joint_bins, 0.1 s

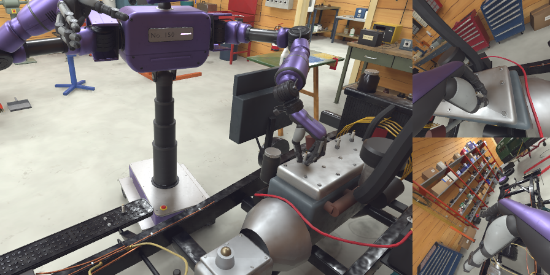R joints 74 75 -22 145 57 -98 148, 623 -460 1493, 85 45 -27, 43 -89 -14, 168, tips 26 -19 216, 37 182 218, 7 183 219, -22 184 213, -49 181 180. L joints 98 34 -113 88 57 -72 103, 915 357 902, 1 -3 -100, -79 -61 1, 10, tips 25 -62 217, 37 -98 219, 7 -100 220, -22 -95 213, -48 -98 191. Torso joints 496. Camera 1799 -674 1677, -77 43 -47, 46 88 5

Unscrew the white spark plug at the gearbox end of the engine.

129 127 128 128 128 127 128 255 128 128 128 128 128 128 128 128 128 128 128 128 128 128 128 126 117 130 111 140 110 151 0 128 128 128 128 128 128 128 128 128 128 128 128 128 128 128 127
